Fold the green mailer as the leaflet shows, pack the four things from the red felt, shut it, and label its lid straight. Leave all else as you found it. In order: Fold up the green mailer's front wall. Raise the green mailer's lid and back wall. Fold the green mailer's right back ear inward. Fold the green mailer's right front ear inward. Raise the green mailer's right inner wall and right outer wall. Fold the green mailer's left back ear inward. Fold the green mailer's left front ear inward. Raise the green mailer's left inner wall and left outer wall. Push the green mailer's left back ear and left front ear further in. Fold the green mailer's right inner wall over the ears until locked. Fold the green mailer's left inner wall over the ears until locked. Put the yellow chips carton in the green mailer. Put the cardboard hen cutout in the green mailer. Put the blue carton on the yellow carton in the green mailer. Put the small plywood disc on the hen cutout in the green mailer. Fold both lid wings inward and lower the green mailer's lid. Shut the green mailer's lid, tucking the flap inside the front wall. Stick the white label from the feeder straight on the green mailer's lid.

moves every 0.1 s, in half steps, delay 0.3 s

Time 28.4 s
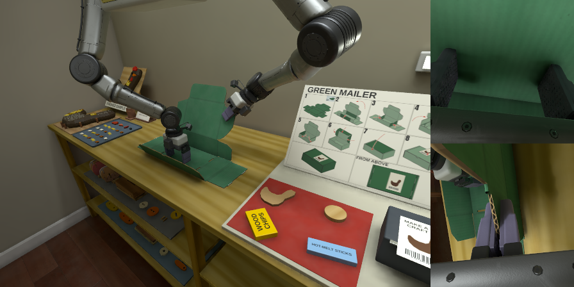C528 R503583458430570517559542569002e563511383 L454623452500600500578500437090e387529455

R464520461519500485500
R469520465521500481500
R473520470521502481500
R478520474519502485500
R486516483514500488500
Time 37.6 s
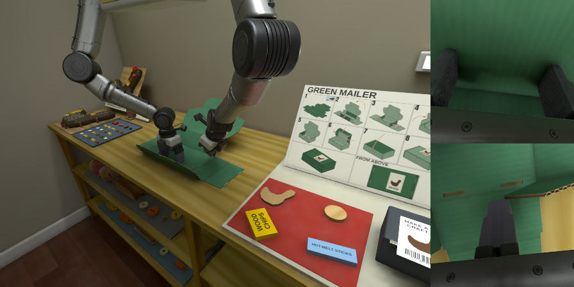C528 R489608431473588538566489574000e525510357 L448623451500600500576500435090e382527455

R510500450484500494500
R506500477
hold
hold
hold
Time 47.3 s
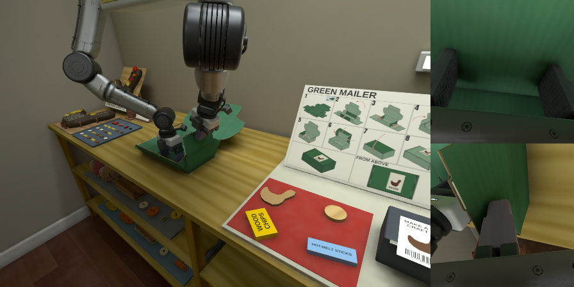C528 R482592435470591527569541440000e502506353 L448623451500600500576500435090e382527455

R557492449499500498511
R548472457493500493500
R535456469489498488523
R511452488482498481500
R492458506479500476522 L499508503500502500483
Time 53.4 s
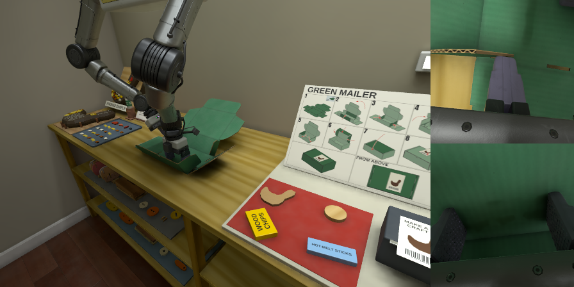C528 R455622445500600500575500434090e467520386 L437609482548585477435517426000e356518509

L409500511506498527500
L430500507505498521500
L455500504503500515500
L478500503
hold
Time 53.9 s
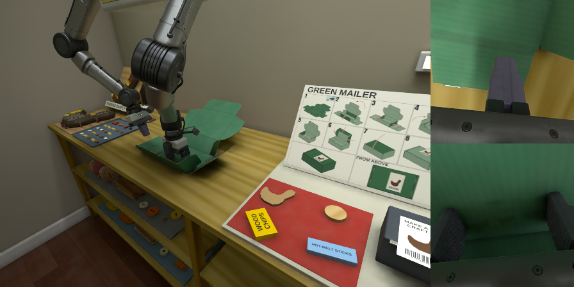C528 R455622445500600500575500434090e467520386 L411608486526595481435502424000e345507512

L499500503501500502500
L501500502
hold
L499502498
L490506490
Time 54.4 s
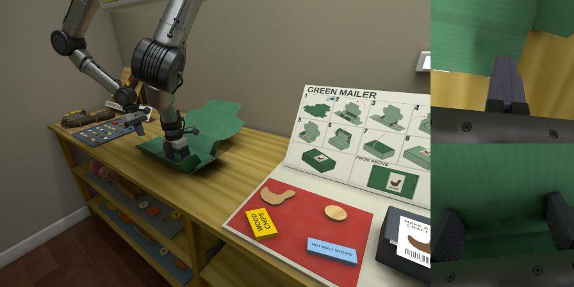C528 R455622445500600500575500434090e467520386 L407608486521596482434500425000e343505512

L479510476501500502500
L460516455502500503500
L446524438504500502500
L452528429
L474526430499500498500
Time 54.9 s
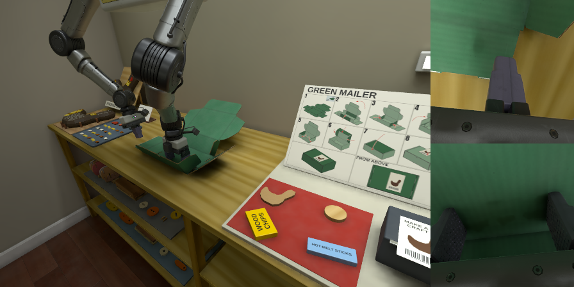C528 R455622445500600500575500434090e467520386 L403610481519597483434500425000e342505508

L512522439493500493500
L541516453489500488500
L557508481489500488500
L560498503490500490500
L560490527492500491500
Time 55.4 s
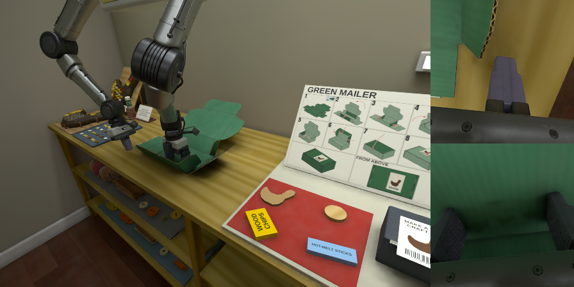C528 R455622445500600500575500434090e467520386 L401616464524595480434500424000e344509496

L559486537492500491500
L561482536492500491500
L562482523490500490500
L564486502489500488500
L564490483488500486500
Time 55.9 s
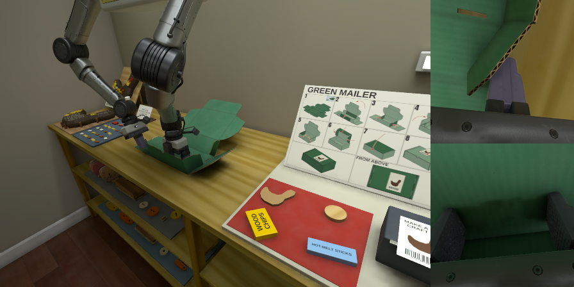C528 R455622445500600500575500434090e467520386 L416614469532591472434500424000e350513505

L554494466490500490500
L541498460493500493500
L527502458
L516502470
L508498490
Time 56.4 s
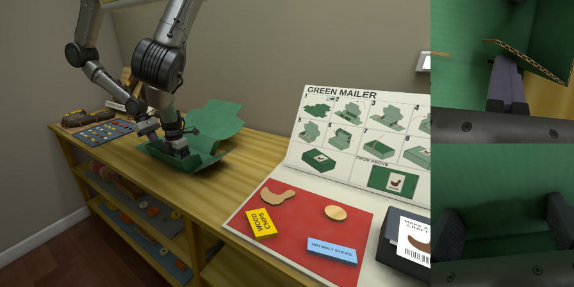C528 R455622445500600500575500434090e467520386 L431612465540584465434500425000e356519507

L503490515
L501478540
L499464556
L497450563501500502500
L492444559504498502500
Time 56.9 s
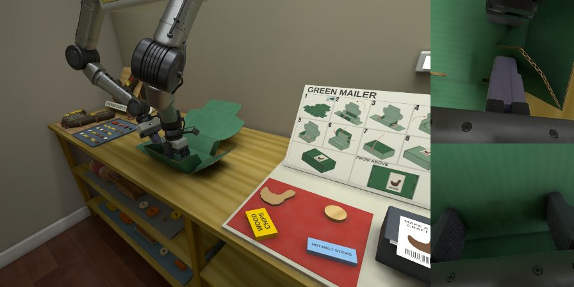C528 R455622445500600500575500434090e467520386 L433611463541584464435500424000e357520505

L483458553506488505500
L477480547508476512500
L467510544507458517500
L462534543506444520500
L454542543502434525500
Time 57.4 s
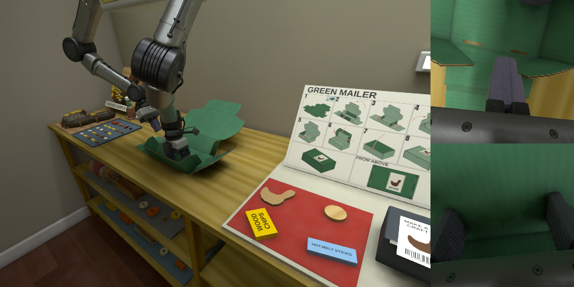C528 R455622445500600500575500434090e467520386 L430599479539587471441500419000e349511514

L453540544499428527500e481498419
L449534546497426528500
L450532544497426528500
L452530547497426528500
L452530543497426528500
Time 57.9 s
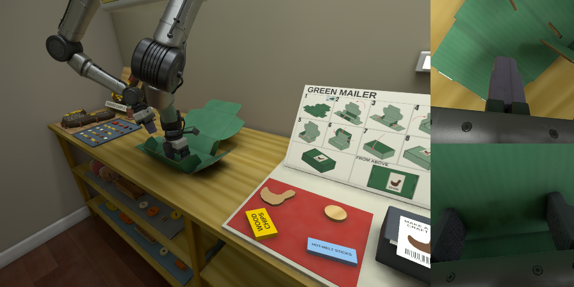C528 R455622445500600500575500434090e467520386 L418608490529595492497493400000e344509497

L450528541497430528500
L455526538496436527500
L467520530496450519500
L479512519499468513500
L491506508500484507500
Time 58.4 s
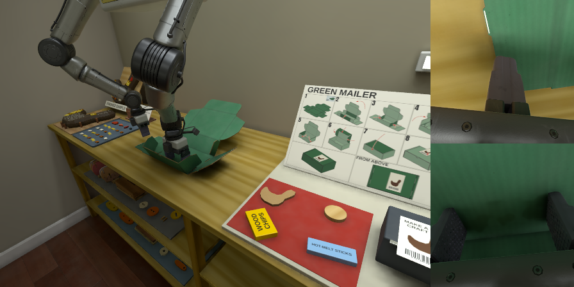C528 R455622445500600500575500434090e467520386 L406615500508600500554496416000e346511485

L498502504
hold
hold
L500504500
L500510500
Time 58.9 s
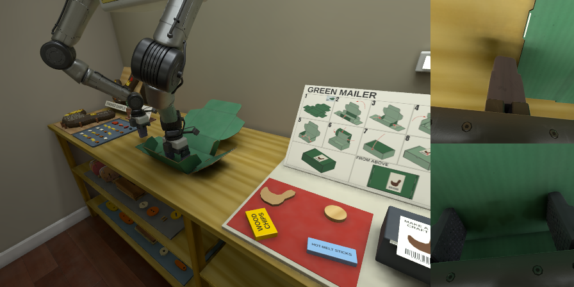C528 R455622445500600500575500434090e467520386 L402617504500600500571500429000e349514481

L503518501499500498500
L503524501497500499500
L503524501497502499500
L504518499497502499500
L505510497
L507504493
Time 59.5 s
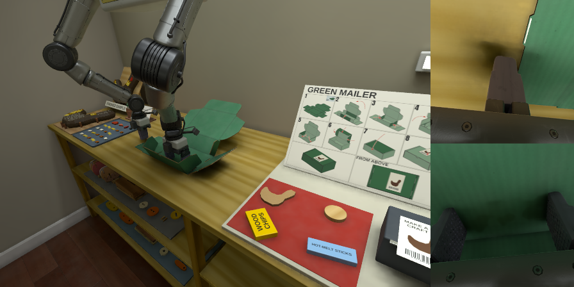C528 R455622445500600500575500434090e467520386 L403621503500600499571499429000e351516481

L509502492
L512502489
hold
L507502496502500496500
L505500497508500490500
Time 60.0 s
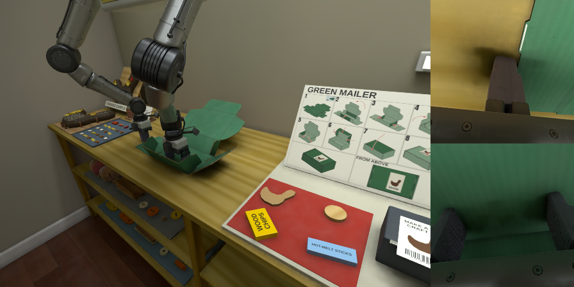C528 R455622445500600500575500434090e467520386 L404623502500600498570499429000e353518481

L505496497513500484500
L507492496520498477500
L505490494523494470500
L507486493513488469500
L506486491498484472500
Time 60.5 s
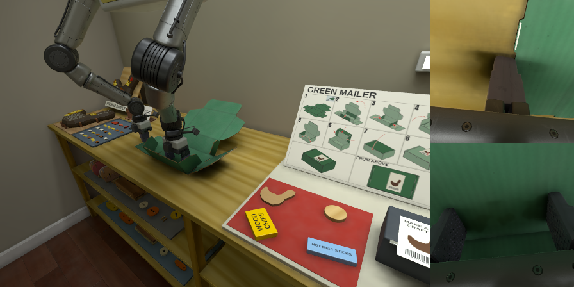C528 R455622445500600500575500434090e467520386 L405623502506600504571499429000e352516478

L508486494480488475500
L510486493467494476500
L511484495460502481500
L512482492457508486500
L510480490454514493500
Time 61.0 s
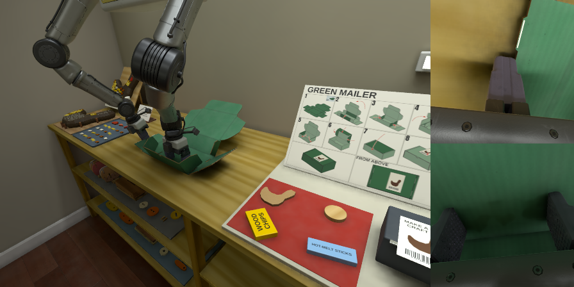C528 R455622445500600500575500434090e468520386 L406620501528595511576485437000e347511475

L508476490454518497500
L508470487457520500500
L510462483459522504500
L515454480465522505500
L523450477472520505500
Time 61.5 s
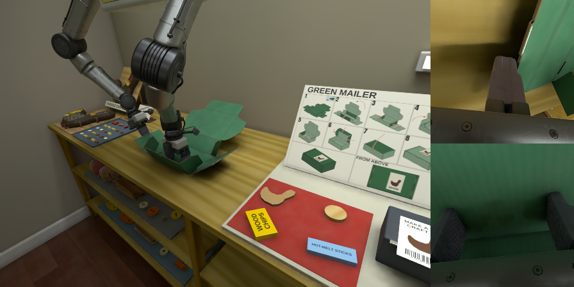C528 R455622445500600500575500434090e467520386 L408614499537588469567452444000e347506519

L528452474484512501500
L534454472
L540460466505496497500
L547464463514490495500
L551468458522488497500
